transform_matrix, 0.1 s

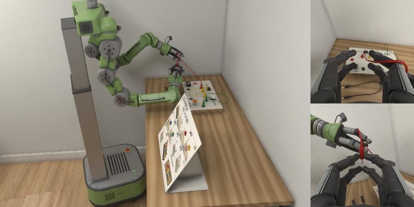R 505 -94 221, 43 84 32, 90 -40 -16, 8, tips 18 -13 147, 18 12 146, -18 7 147, -18 -8 147. L 557 -23 269, 81 -25 -54, -24 -97 8, 29, tips 19 23 146, 18 -22 147, -18 -23 146, -18 22 146. Base. Camera -102 -1689 980, 23 83 -51, 95 -30 -5
right matrix: 0.005 0.902 0.431 0.505 -0.356 -0.401 0.844 -0.094 0.934 -0.157 0.319 0.221; gripper: 0.008; thumb: 0.018 -0.013 0.147; index: 0.018 0.012 0.146; middle: -0.018 0.007 0.147; ring: -0.018 -0.008 0.147
left matrix: 0.538 -0.240 0.808 0.557 -0.062 -0.967 -0.245 -0.023 0.840 0.082 -0.536 0.269; gripper: 0.029; thumb: 0.019 0.023 0.146; index: 0.018 -0.022 0.147; middle: -0.018 -0.023 0.146; ring: -0.018 0.022 0.146
base: 0.000 0.000 0.000

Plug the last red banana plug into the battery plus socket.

right gripper: 0.000; thumb: 0.018 -0.007 0.145; index: 0.018 0.005 0.144; middle: -0.018 0.000 0.144; ring: -0.018 -0.002 0.144
left matrix: 0.538 -0.240 0.808 0.557 -0.062 -0.967 -0.246 -0.023 0.841 0.082 -0.536 0.269; index: 0.018 -0.023 0.146; ring: -0.018 0.023 0.146
